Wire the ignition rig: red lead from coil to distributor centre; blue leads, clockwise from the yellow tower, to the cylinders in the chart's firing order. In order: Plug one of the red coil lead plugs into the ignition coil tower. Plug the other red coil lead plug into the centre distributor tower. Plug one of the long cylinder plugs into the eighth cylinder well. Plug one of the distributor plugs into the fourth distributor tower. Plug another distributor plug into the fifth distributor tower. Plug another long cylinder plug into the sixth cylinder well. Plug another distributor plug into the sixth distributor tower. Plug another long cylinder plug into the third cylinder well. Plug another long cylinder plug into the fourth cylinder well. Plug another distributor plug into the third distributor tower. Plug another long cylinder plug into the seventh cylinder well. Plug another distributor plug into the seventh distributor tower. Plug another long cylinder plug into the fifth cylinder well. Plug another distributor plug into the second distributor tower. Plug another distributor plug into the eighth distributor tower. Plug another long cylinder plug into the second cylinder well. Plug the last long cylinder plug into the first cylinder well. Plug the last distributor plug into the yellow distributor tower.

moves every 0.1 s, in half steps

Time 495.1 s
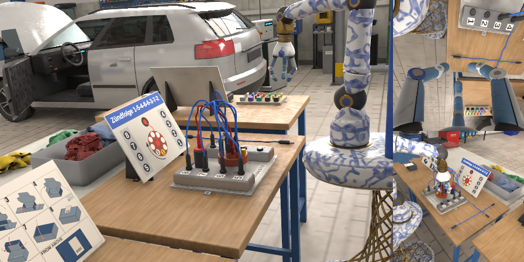C517 R582586693494600505433492574042t500471646i525515647m475514647e637514628

B488452514
B488453513
B488454512
B489456512
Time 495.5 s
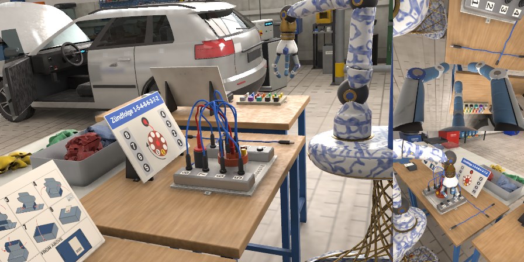C517 R589586710494600505430492571042t500471646i525515647m475514647e646514646

B489458512
B490460512
B490462511
B491465510
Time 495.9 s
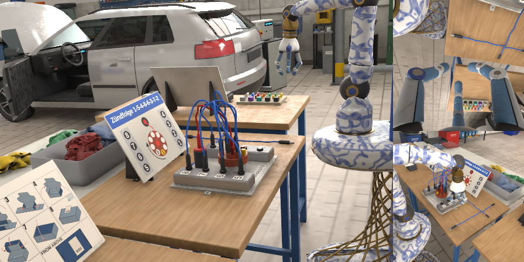C517 R594586723494600505428492569042t500471646i525515647m475514647e653514663

B492468509
B492470508
B492472507
B494476507
